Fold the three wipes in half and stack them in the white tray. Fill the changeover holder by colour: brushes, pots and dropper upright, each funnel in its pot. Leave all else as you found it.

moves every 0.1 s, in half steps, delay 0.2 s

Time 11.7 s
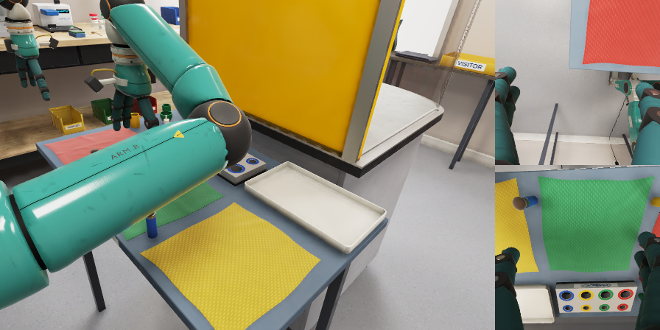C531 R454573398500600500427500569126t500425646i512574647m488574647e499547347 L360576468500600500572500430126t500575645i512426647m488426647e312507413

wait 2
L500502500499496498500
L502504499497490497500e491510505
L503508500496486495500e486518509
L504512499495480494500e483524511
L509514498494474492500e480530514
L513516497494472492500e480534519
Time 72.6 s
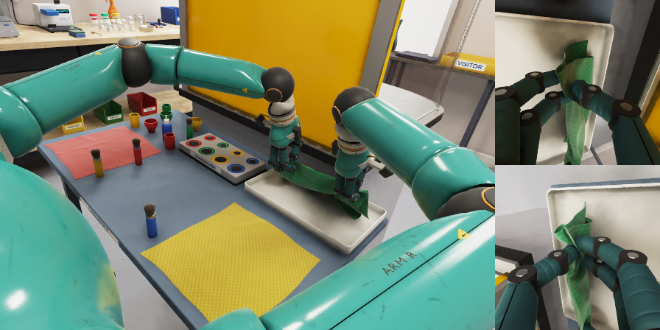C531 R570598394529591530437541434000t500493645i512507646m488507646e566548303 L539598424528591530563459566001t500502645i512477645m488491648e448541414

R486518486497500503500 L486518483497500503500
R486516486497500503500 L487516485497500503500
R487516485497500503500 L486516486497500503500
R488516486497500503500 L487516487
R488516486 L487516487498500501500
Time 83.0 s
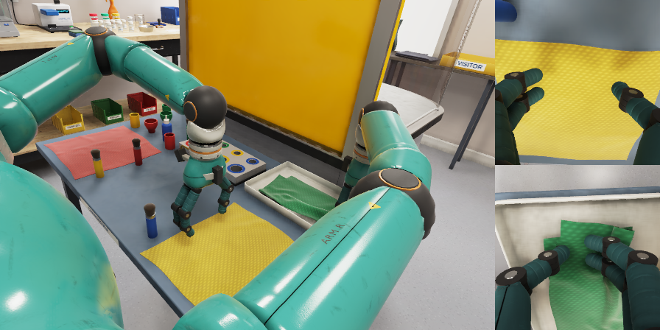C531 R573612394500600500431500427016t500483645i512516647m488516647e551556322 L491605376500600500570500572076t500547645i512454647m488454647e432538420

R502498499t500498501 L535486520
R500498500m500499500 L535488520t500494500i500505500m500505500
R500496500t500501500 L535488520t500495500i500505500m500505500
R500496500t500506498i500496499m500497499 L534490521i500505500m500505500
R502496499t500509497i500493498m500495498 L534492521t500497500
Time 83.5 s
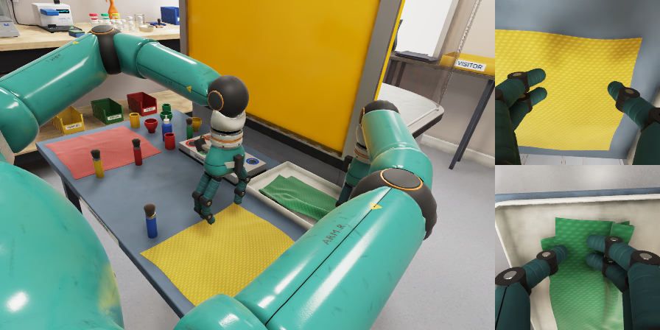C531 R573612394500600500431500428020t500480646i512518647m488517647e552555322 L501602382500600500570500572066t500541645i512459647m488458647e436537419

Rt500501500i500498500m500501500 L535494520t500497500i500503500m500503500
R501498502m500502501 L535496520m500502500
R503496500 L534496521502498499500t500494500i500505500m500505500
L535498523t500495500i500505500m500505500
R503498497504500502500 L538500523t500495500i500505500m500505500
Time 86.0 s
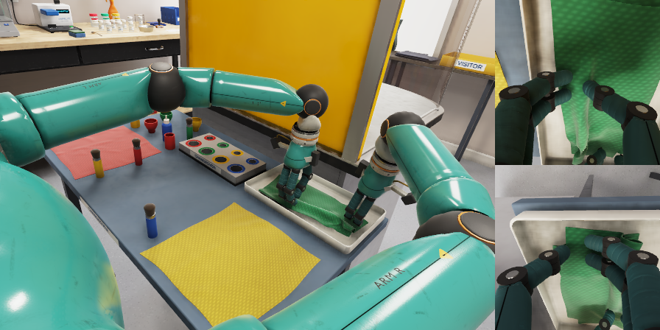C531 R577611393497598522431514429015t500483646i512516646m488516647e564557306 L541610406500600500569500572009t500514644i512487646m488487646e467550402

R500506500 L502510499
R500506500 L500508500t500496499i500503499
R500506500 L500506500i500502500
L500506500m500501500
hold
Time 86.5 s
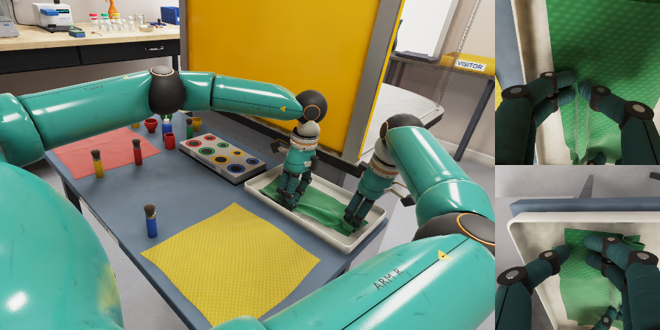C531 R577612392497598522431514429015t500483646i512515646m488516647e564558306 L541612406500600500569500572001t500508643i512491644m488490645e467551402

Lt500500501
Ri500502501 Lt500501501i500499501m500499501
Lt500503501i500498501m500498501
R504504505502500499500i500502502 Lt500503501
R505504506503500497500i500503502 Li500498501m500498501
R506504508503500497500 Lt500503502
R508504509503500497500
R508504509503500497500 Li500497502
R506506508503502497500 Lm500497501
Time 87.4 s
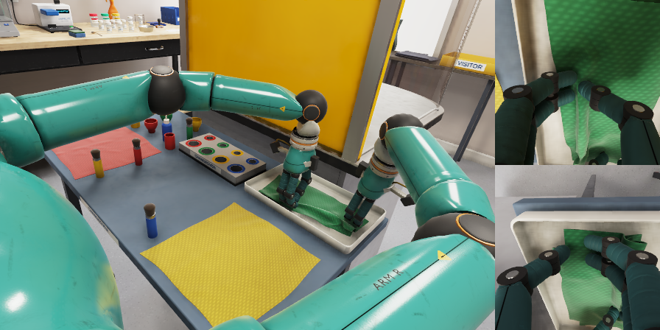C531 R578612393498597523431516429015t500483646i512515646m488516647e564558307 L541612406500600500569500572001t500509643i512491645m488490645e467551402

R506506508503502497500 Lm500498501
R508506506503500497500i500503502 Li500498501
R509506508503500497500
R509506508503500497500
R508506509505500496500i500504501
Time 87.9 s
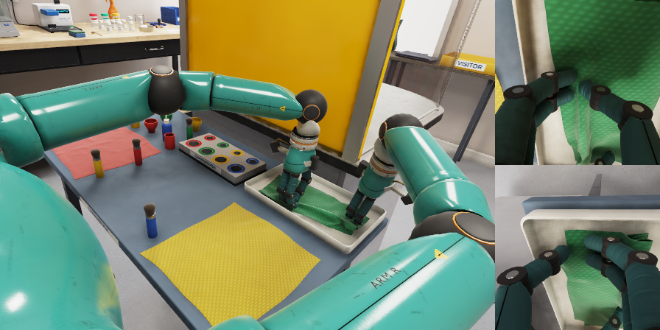C531 R579611395501597526431519430015t500483646i512515647m488516647e564558307 L541612406500600500569500572003t500510644i512491646m488489645e467551402

R508506509 Lt500503501
R508506506503500497500
R506506508503500497500
R508506509503502497500
R508506509503502497500e498496501
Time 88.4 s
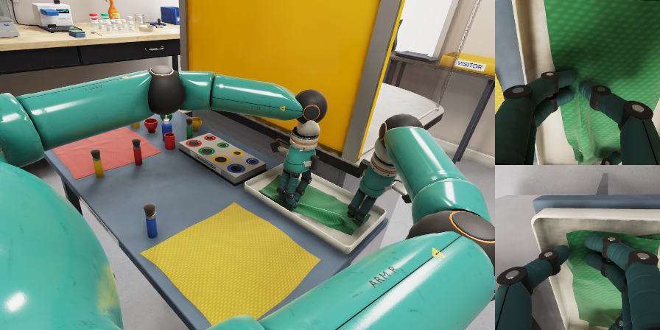C531 R581611397503596529432523431016t500483646i512516647m488516647e564558308 L541612406500600500569500572003t500510644i512491645m488489645e467551402

hold
hold
hold
R503494500 L498496501
R502484499 L498482501i500497501m500498501
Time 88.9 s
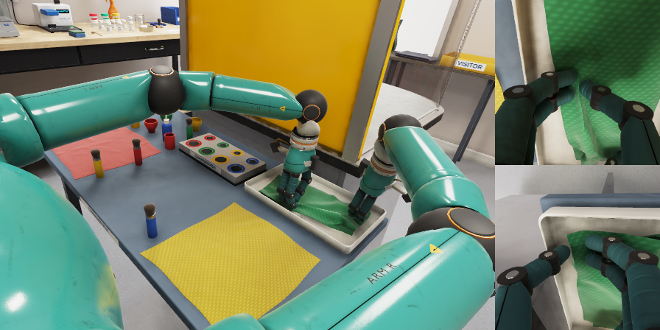C531 R582611399505595530432525432016t500483646i512516646m488516647e563558308 L541612406500600500569500572003t500510644i512491645m488489645e467551402

R499476498i500501501 L500474500t500503501i500497501m500498501
R497472497i500498500 L500472500t500503501i500497501m500498501
R496474495i500497499 L498476501
R493478495t500497500i500501499m500503500 L498480501t500504500i500495500m500496500
R488482492496500501500 L494482499t500504500m500496500
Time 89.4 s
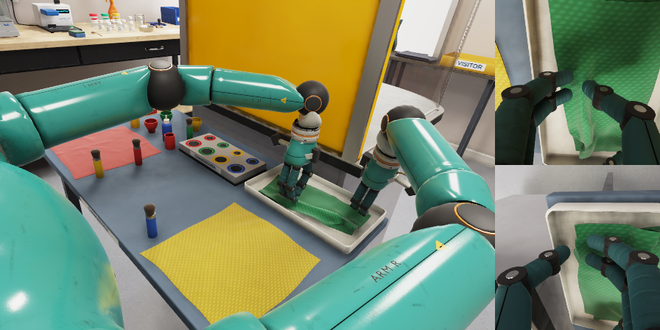C531 R582605398505595530431525432016t500483646i512517648m488516647e564555307 L541606406500600500569500572010t500515646i512487647m488487647e467548402

R480482485490500501500t500497500m500503500 L487482497
R471482478486500499500t500496500i500504500m500504500 L476482494t500505500i500495500m500495500
R463482468486500499500 L467484489
R454484460487500500500t500495500i500505500m500505500 L459486485t500506500i500494500m500493500e461476528
R449484454487500500500t500497500i500503500m500503500 L455486483t500503500i500497500m500496500
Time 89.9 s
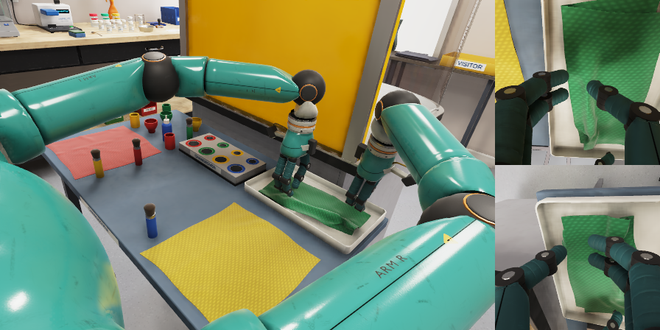C531 R575600393505597522432520430025t500478646i512521647m488521647e564551306 L536601405500600500569500572023t500521646i512481647m488481647e462544406

R446486454486500499500t500494500i500506500m500506500e509480479 L451488481t500506500i500493500m500493500
R445490452486500499500t500497500i500503500m500503500e507482484 L451492479t500503500i500496500m500497500
R445492452486500499500t500494500i500506500m500506500e506484485 L451492479t500507500i500493500m500493500
R447492456487500500500t500497500i500503500m500503500e504484486 L455492478t500503500i500497500m500497500
R449500454490500503500t500494500i500506500m500506500 L457500476t500507500i500493500m500493500
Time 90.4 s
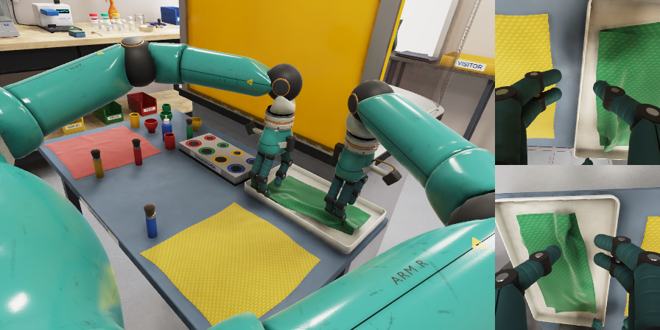C531 R562597381507599511432513428036t500472646i512526647m488526647e567547301 L524598400500600500569499572035t500527646i512474647m488474647e452540412

R449500451t500497500i500503500m500503500 L457500473t500503500i500497500m500497500
R446504448495502504500t500494500i500506500m500507500 L455500468t500507500i500493500m500493500
R442504447495502504500t500497500i500503500m500503500 L451502463t500503500i500497500m500497500
R442504447495500504500t500494500i500507500m500507500 L449504464t500507500i500493500m500493500
R442506447t500497500i500503500m500503500 L451504463t500503500i500496500m500497500
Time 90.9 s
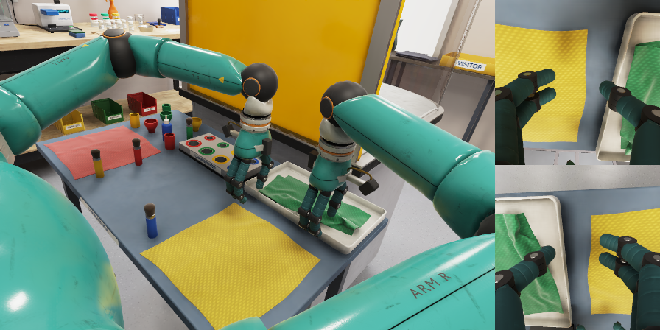C531 R545597366505600505431507428052t500465646i512534647m488534647e570545294 L510598391500600501569499572052t500535646i512466647m488466647e441537417

R445510447498500504500t500493500i500507500m500507500e507492481 L454506463498502501500t500506500i500493500m500493500
R448510450497500505500t500497500i500503500m500503500e506492482 L455506465t500503500i500497500m500496500
R452510455t500493500i500507500m500507500e502500490 L457506468t500506500i500494500m500493500
R459510461495502504500t500496500i500504500m500504500 L463508471t500504500i500497500m500496500
R469512469t500494500i500507500m500507500 L471510478t500507500i500494500m500494500
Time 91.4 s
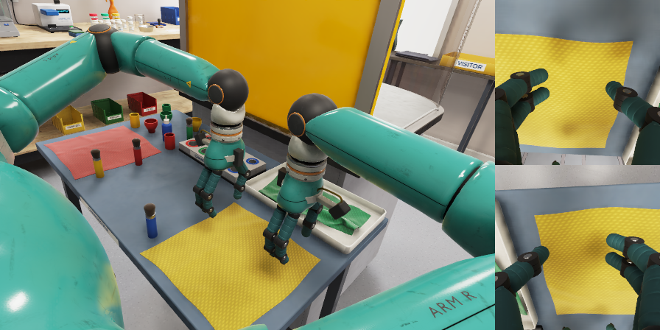C531 R532599353502600503431503428063t500459646i512540647m488540647e571544289 L498600382500600500570500572064t500541646i512460647m488460647e435536419

R476512478497500503500 L479510484t500505500i500495500
R483516483 L487512487
R488520489 L489516491
R492526491498500501500 L492524494e498502501
R494530492 L493530495
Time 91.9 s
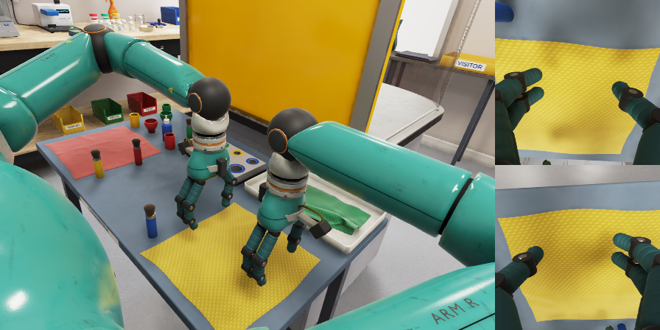C531 R524604346501600500430501428077t500453646i512547647m488547647e572547288 L492603377500600500570500572077t500548646i512453647m488454647e432537420

R496532495 L496532495
R497532497 L497532497
R499522498 L499520498
hold
hold
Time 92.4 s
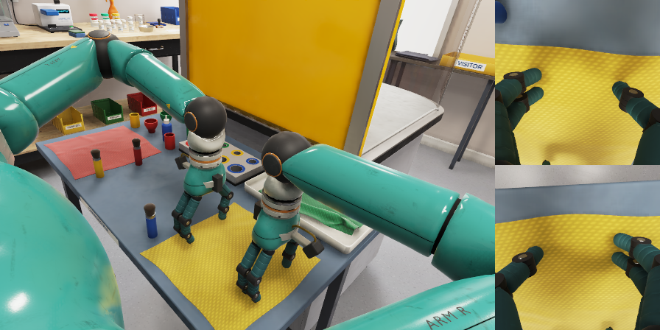C531 R523612345500600500430500428077t500453646i512547647m488547647e572551288 L491611376500600500570500572078t500548646i512453647m488453647e433540421

hold
R500504500 L500504500
R500506500 L500506500
R500508500 L500508500
R500510500 L501508502
R500510500 L501508502
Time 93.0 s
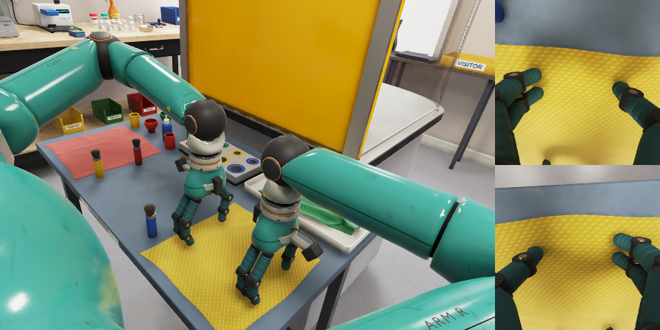C531 R523612345500600500430500428077t500453646i512547647m488547647e572552288 L491612376500600500570500572078t500548646i512453647m488453647e433540421

R500508500 L500508500
hold
hold
hold
Rm500499500 L500502500
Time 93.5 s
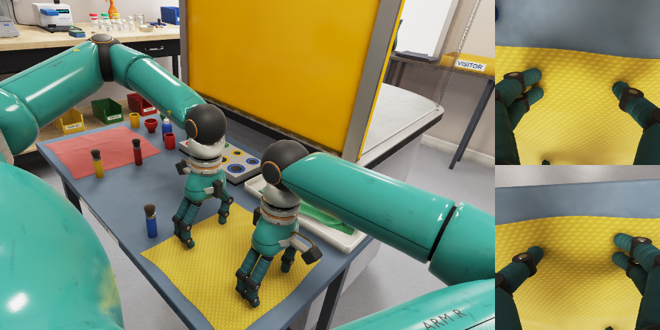C531 R523614345500600500430500428077t500453646i512547647m488547647e572553289 L491613376500600500570500572078t500548646i512453647m488453647e433541421

L500504500
Ri500500499
hold
Rt500499499
hold
Rt500502500i500498501m500497500 Lt500499500
Rt500506500i500494500m500495500 Lt500493500i500504500m500504500
Rt500512500i500490500m500491500 Lt500487499i500509499m500508499
Rt500515499i500487500m500488500 Lt500483498i500512499m500512499
Rt500513498i500488499m500486499 Lt500481498i500515499m500514499
Rt500508499i500491499m500487499 Lt500485498i500513499m500513499
Rt500504500i500493500m500490500 Lt500492499
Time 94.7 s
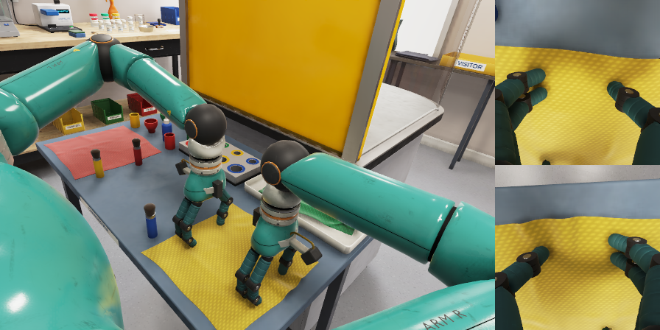C531 R523614345500600500430499428063t500462645i512539646m488544646e572553289 L491613376500600500570500572062t500539645i512460646m488460646e433541421

Rm500493500
Rt500499501i500500501m500496501 Lt500503501i500502500m500500501
Rt500493501i500505500m500501500 Lt500510502i500495501m500494501
Rt500490501i500508500m500505500 Lt500514502i500491501m500490501
Ri500508500 Lt500513502i500491501m500489501
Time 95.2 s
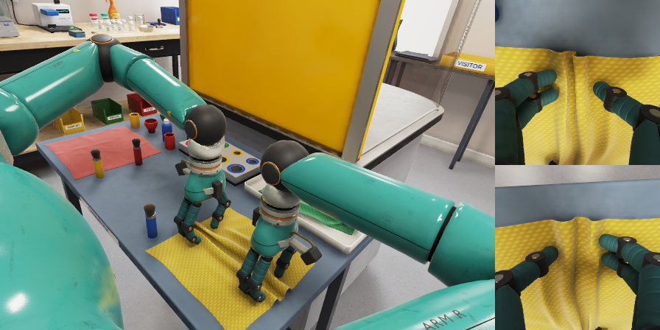C531 R523614345500600500430499428046t500469645i512531646m488535646e572553289 L491614376500600500570500572040t500527644i512470645m488471646e433541421

Rt500494500i500507500m500505500 Lt500512501i500491501m500490501
Rt500495500i500506501 Lt500511501i500493501m500492501
Ri500505501m500505501 Lt500510500i500494500m500494500
Rt500501500i500501501m500501501 Lt500502500i500498500m500498500
Rt500506500i500496500m500496500 Lt500492500i500504500m500504500
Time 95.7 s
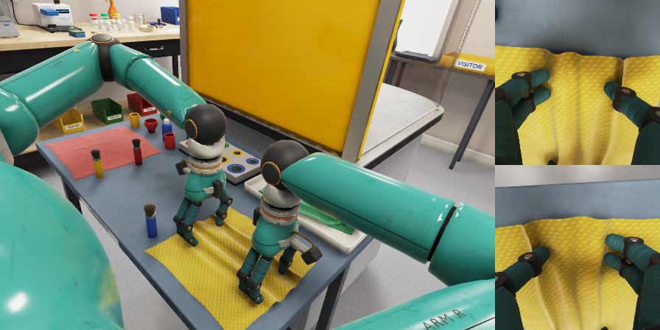C531 R523614345500600500430500428061t500460645i512538646m488538646e572553289 L491613376500600500570500572061t500540645i512462647m488462647e433541421

Rt500512498i500492499m500492499 Lt500483498i500511499m500511499
Rt500516497i500488498m500488498 Lt500476496i500517498m500517498
Rt500511498i500490499m500490499 Lt500478495i500516497m500516497
Rt500505500m500493500 Lt500488497i500511498m500511498
Lt500496500i500506500m500506500
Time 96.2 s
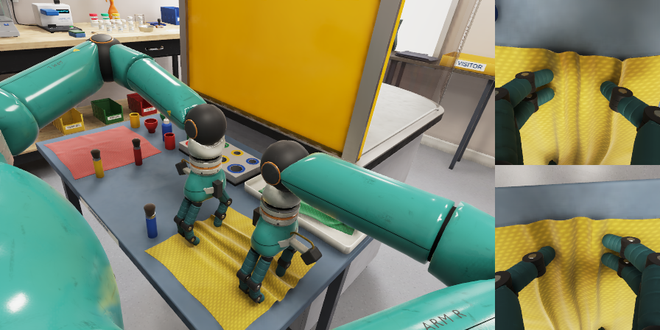C531 R523614345500600500430500428046t500469644i512533646m488533646e572553289 L491614376500600500570500572044t500530644i512469646m488469646e433541421

Rt500498502i500500501m500498501 Lt500504502i500500501m500499501
Rt500494502i500505501m500502501 Lt500512503i500492502m500492502
Rt500491501i500507501m500505501 Lt500516503i500487502m500487502
Rt500491501i500507501m500506501 Lt500514503i500487502m500487502
Rt500492501i500506501m500506501 Lt500512502i500488501m500488501
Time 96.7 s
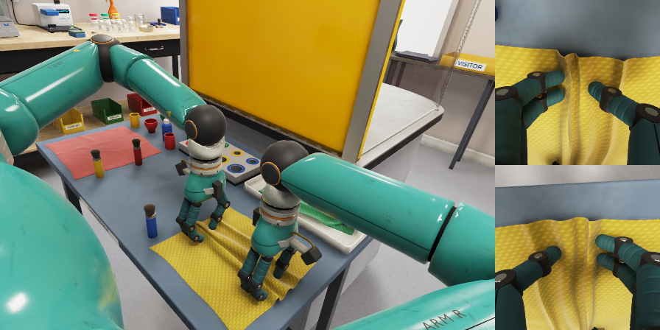C531 R523614345500600500430500428039t500472645i512528646m488529646e572553289 L491614376500600500570500572028t500522643i512478645m488477645e433541421

Rt500494501i500506501m500506501 Lt500509501i500491501m500491501
Rt500496500m500506501 Lt500509501i500493501m500493501
Rt500499499i500502500m500502500 Lt500503500i500497500m500497500
Rt500505499i500497500m500497500 Lt500493499i500504499m500504499
R499504498t500512498i500492499m500493499 Lt500484497i500511498m500511498
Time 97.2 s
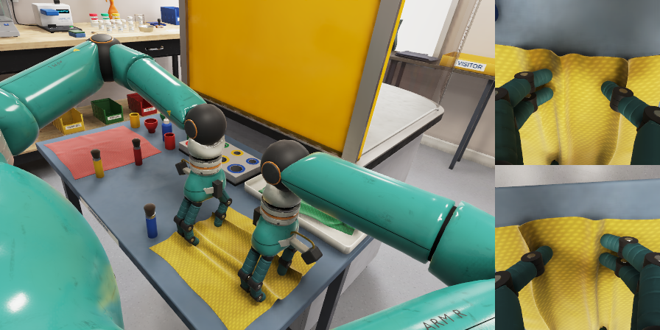C531 R523614345500600500430500428053t500463646i512533647m488532646e572553289 L491613376500600500570500572055t500536645i512465647m488464647e433541421

Rt500517497i500488498m500488498 Lt500477494i500517497m500517497
Ri500488498m500489498 Lt500480495i500515498m500515498
Rt500494502i500504501m500504501 Lt500491498i500509499m500509499
Ri500509502m500509502 Lt500498502i500504501
Rt500492502i500508502m500508502 Lt500502503i500500501m500500501
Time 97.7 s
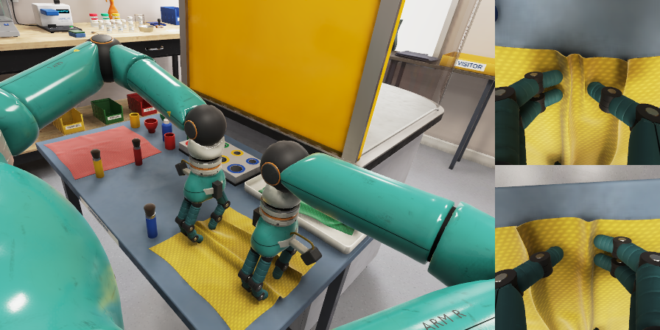C531 R523614345500600500430500428027t500478643i512523645m488523645e572553289 L491614376500600500570500572018t500515640i512480644m488480644e433541421

Rt500496501i500506501m500506502 Lt500508503i500495502m500495502
Rm500505502 Lt500513503i500491502m500491502
Lt500514503i500489502m500490502
Rm500505501 Lt500513502i500489501m500490501
Ri500502501m500506501 Lt500511501i500491501m500492501
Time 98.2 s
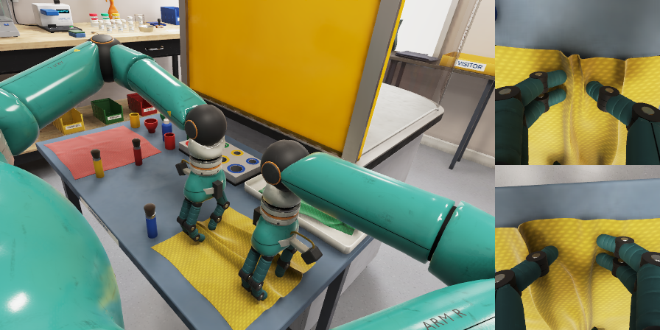C531 R523614345500600500430500428042t500470645i512529646m488528646e572553289 L491614376500600500570500572024t500520644i512479645m488479645e433541421

Lt500510501i500493501m500494501
Lt500508501i500495501
Rt500503500i500499500m500499500 Lt500499500i500501500m500501500
Rt500509498i500493499m500493499 Lt500488498i500508499m500508499
Rt500515496i500488497m500488497 Lt500480495i500514497m500514497
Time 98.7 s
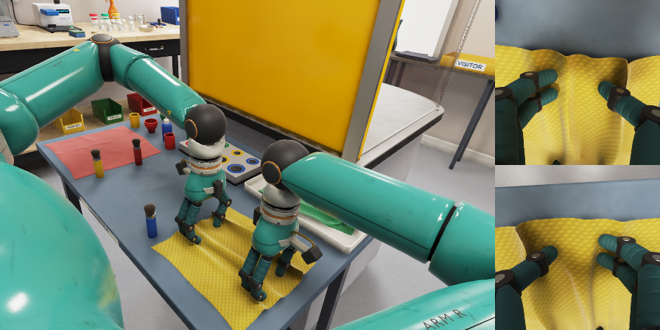C531 R523614345500600500430500428043t500469646i512531647m488529647e572553289 L491613376500600500570500572045t500533645i512470646m488470647e433541421

Rt500515495i500487497m500487497 Lt500478493i500516496m500516496
Rt500508498i500491498m500491498 Lt500487496i500512497m500512497
Rt500501501i500497501m500496501 Lt500497501i500505500m500505500
Rt500498502m500500501 Lt500503504i500500502m500500502
Rt500497502i500501501m500501501 Lt500504504
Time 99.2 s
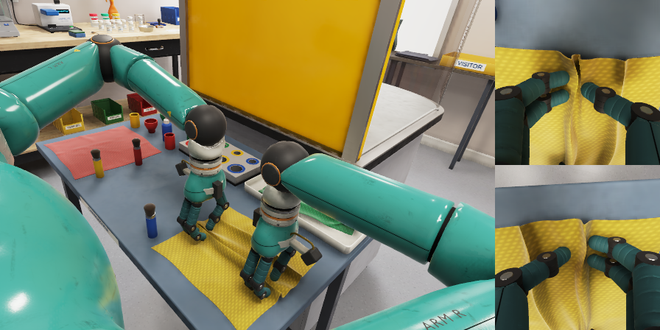C531 R523614345500600500430500428015t500485641i512518644m488517644e572553289 L491614376500600500570500572007t500510639i512486643m488486643e433541421

Rt500498502i500501501m500501501 Lt500503502
Lt500502501i500499501m500499501
Rt500498501i500502501m500502501 Lt500504501i500497501m500497501
Rt500495501i500504501m500505501 Lt500508502i500494502m500494502
Rt500493501i500506501m500507501 Lt500510502i500491501m500491501
Rt500493501m500507501 Lt500510502i500491501m500491501
Rt500494501i500506501m500507501 Lt500509502i500492501m500492501
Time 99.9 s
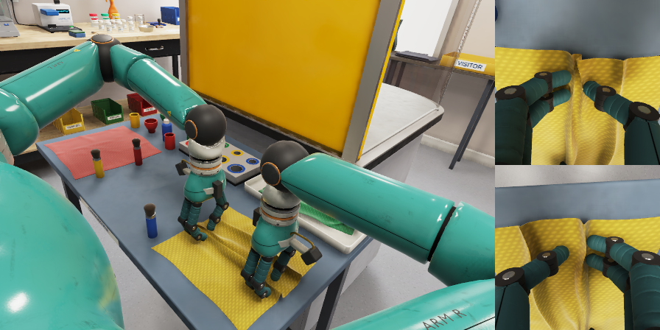C531 R523614345500600500430500428019t500481644i512518645m488517645e572553289 L491614376500600500570500572014t500516644i512484645m488484645e433541421

Rt500495501m500506501 Lt500508501i500494501m500494501
Ri500505501m500506501 Lt500508501i500495501
Rt500494501i500507502m500508502 Lt500510501i500493501m500493501
Rt500493501i500507502m500508502 Lt500509501i500493501
Rt500492500i500510501m500510501 Lt500511501i500491501m500491501
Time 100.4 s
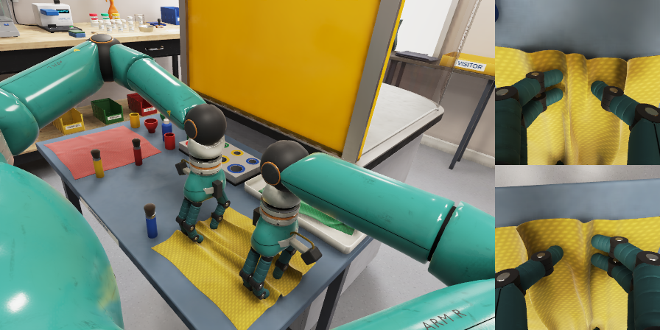C531 R523614345500600500430500428031t500475645i512523646m488523646e572553289 L491613376500600500570500572031t500525645i512476646m488476646e433541421

Rt500493500i500511501m500511501 Li500491501m500491500
Rt500499500m500510501 Lt500507501
Rt500502500i500508501m500508501 Lt500503500i500497500m500498500
Rt500501499i500503500m500503500 Lt500495499i500504499m500506499
Rt500504499i500496500m500497500 Lt500488497i500510498m500512498
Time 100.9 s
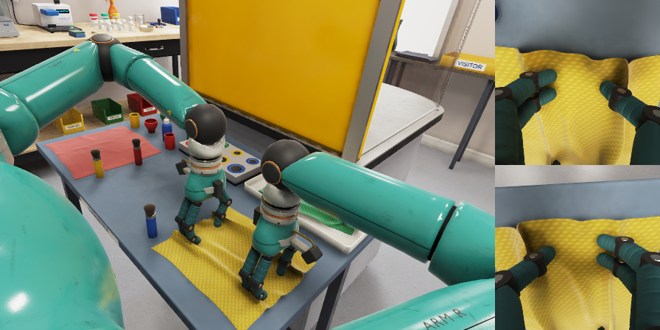C531 R523614345500600500430500428046t500467646i512530647m488531647e572553289 L491613376500600500570500572049t500534645i512469647m488467646e433541421

Rt500507498i500492499m500493499 Lt500481496i500515497m500517497
Rt500509499i500491499m500492499 Lt500483496i500513497
Rt500506499m500493499 Lt500491498i500508499
Rt500501500i500497499m500498499 Lt500502501i500499501m500499501
Rt500494501i500503500m500504501 Lt500512503i500490502m500490502
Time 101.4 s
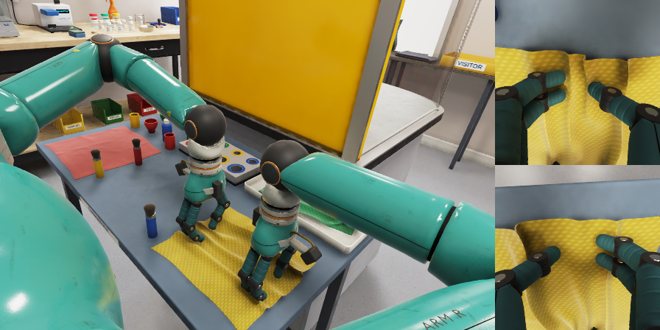C531 R523614345500600500430500428035t500474644i512527646m488527646e572553289 L491614376500600500570500572019t500518642i512481644m488482644e433541421

Rt500491501i500507500m500508501 Lt500517504i500485503m500485503
Rt500492501i500507501m500508501 Lt500514503i500486502m500486502
Ri500507501m500509501 Lt500512502i500488501m500487501
Rt500496501i500506501m500508501 Lt500510501i500490501m500490501
Rt500496501i500506501m500508501 Lt500509501i500492501m500493501
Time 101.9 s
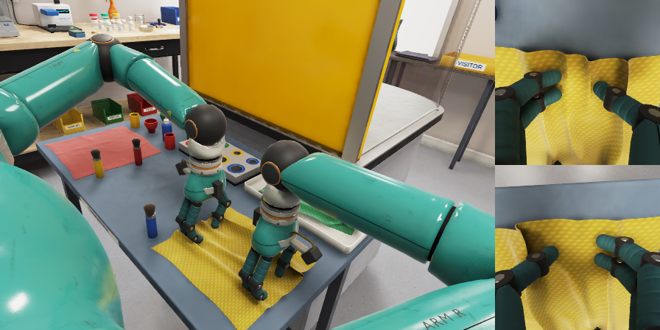C531 R523614345500600500430500428042t500469645i512529646m488528646e572553289 L491613376500600500570500572040t500529645i512472646m488471646e433541421

Rt500494501i500509501m500510501 Lt500510501i500491501m500492501
Rt500493501i500509501 Lt500509501
Ri500509501m500509501 Lm500493500
Rt500495500
Lt500498500i500502500m500503500
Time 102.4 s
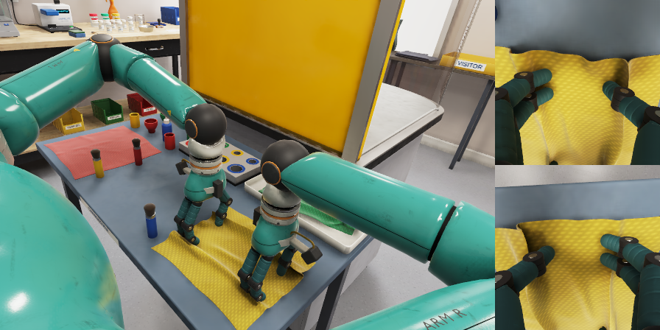C531 R523614345500600500430500428051t500465646i512534646m488534646e572553289 L491613376500600500570500572057t500538646i512464647m488464647e433541421

Lt500489498i500509499m500511499
Rt500501499i500503500m500503500 Lt500481496i500515497m500517497
Rt500507499i500496500m500496500 Lt500479495i500517497m500517497
Rt500512498i500491499m500491499 Lt500487497i500512498
Rt500515497i500487498m500488498 Lt500496500i500506500m500506500
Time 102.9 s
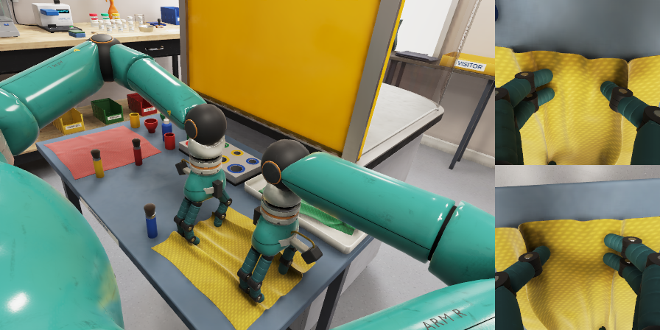C531 R523614345500600500430500428059t500461646i512537647m488537647e572553289 L491614376500600500570500572045t500531644i512468646m488469646e433541421

Rt500510499m500491499 Lt500517504i500487502m500487502
Ri500492499m500494500
Rt500491502i500505501m500507501 Lt500515503i500486502m500486502
Rt500488502i500511502m500511502 Lt500511501i500491501m500491501
Ri500509501m500512501 Lt500509501i500493501m500494501
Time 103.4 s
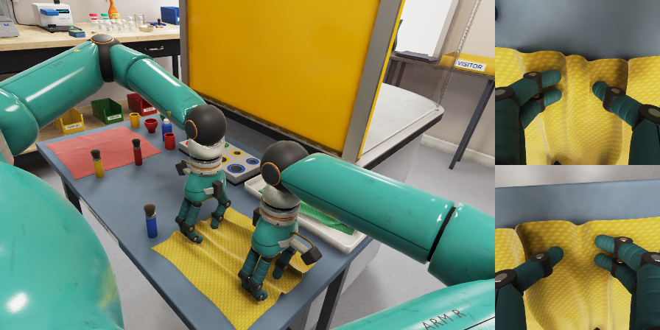C531 R523614345500600500430500428032t500476644i512525645m488526645e572553289 L491614376500600500570500572044t500530644i512469646m488469646e433541421

Rt500494501i500508501m500511501 Lt500508501m500495501
R499504498t500496501i500507501m500510501 Lt500507501m500495501
Rt500496500i500506501 Lt500505501
Rt500493500i500509501m500511501 Lt500507500i500494500m500493500
Ri500510501m500511501 Lm500493500
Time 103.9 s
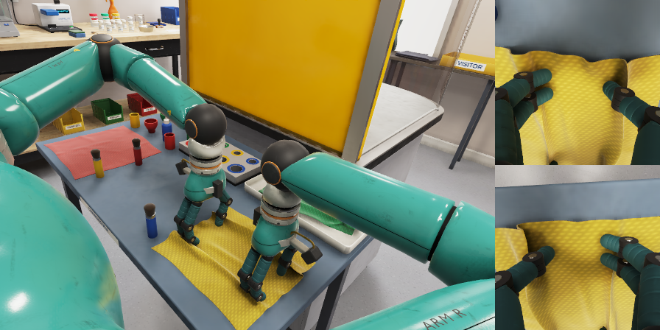C531 R523614345500600500430500428051t500465645i512533646m488534646e572553289 L491613376500600500570500572057t500538646i512463647m488464647e433541421

Rt500498500i500509500 Li500495500
Ri500508500 Lt500502500i500498500m500498500
Lt500494500i500504500m500504500
Rt500503500i500498500m500501500 Lt500488499i500509499m500509499
Rt500506500i500492500m500496500 Lt500482497i500513498m500513498
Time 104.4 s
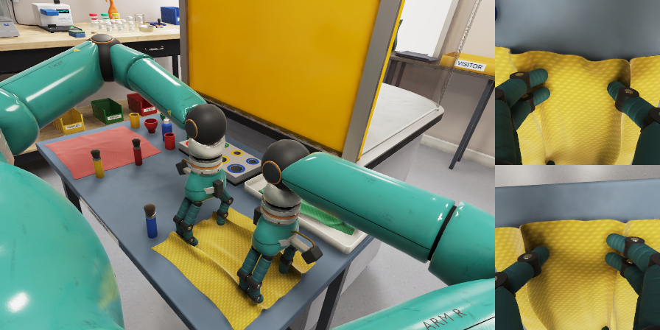C531 R523614345500600500430500428063t500460645i512541647m488539647e572553289 L491613376500600500570500572064t500542645i512460646m488461647e433541421

Rt500510498i500489499m500492499 Li500511499
Rt500509498i500489499m500492499 Lt500491498m500507499
Rt500503500i500494500m500496500 L500502500t500501501i500500501m500499501
Rt500494501i500503500m500502500 Lt500511502i500493501m500491501
Rt500489502i500507501m500506501 Lt500515502i500489501m500486501
